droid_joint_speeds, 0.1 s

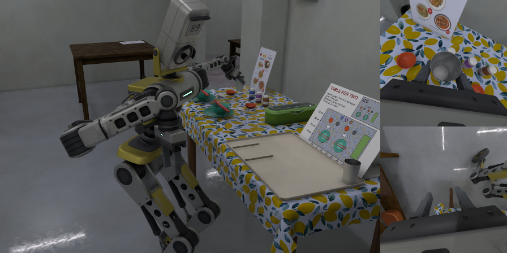R joints 119 99 -91 130 -80 112 -26, 270 -400 202, 8 -5 -100, -84 53 -9, 56. L joints 106 123 -89 44 -88 52 -25, 16 895 126, 36 61 -71, 86 -50 1, 54. Torso joints 295. Base. Camera 758 -1217 714, -43 82 -37, 89 46 -1

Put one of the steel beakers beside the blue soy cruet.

[0.00, 0.00, 0.00, 0.00, 0.00, 0.00, 0.00, 0.49, 0.48, -0.02, -0.50, -0.27, 0.11, -0.25, -0.32, 0.60, 0.000, 0.000, 0.000, 0.00]
